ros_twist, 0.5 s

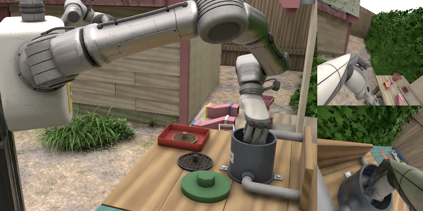R 596 -295 80, -14 1 -99, -23 -97 2, 3, tips 16 35 134, 18 62 136, 7 48 68, -12 47 60. L 403 540 289, 63 -53 -57, -60 -80 8, 104, tips 9 10 133, 25 -112 135, 7 -113 135, -11 -113 131. Base. Camera 95 -1065 535, 27 90 -35, 96 -29 -1

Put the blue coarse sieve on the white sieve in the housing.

right_twist: {linear: {x: 0.001, y: 0.000, z: -0.004}, angular: {x: 0.00, y: 0.00, z: 0.00}}
right_gripper: {position: 0.003}
right_thumb: {thumb_x: -0.003, thumb_y: -0.035, thumb_z: 0.010}
right_index: {index_x: -0.004, index_y: 0.033, index_z: 0.013}
right_middle: {middle_x: 0.000, middle_y: 0.000, middle_z: 0.000}
right_ring: {ring_x: 0.000, ring_y: 0.000, ring_z: 0.000}
left_twist: {linear: {x: 0.000, y: 0.000, z: 0.000}, angular: {x: 0.00, y: 0.00, z: 0.00}}
left_gripper: {position: 0.104}
left_thumb: {thumb_x: 0.000, thumb_y: 0.000, thumb_z: 0.000}
left_index: {index_x: 0.000, index_y: 0.000, index_z: 0.000}
left_middle: {middle_x: 0.000, middle_y: 0.000, middle_z: 0.000}
left_ring: {ring_x: 0.000, ring_y: 0.000, ring_z: 0.000}
cmd_vel: {linear: {x: 0.000, y: 0.000}, angular: {z: 0.000}}
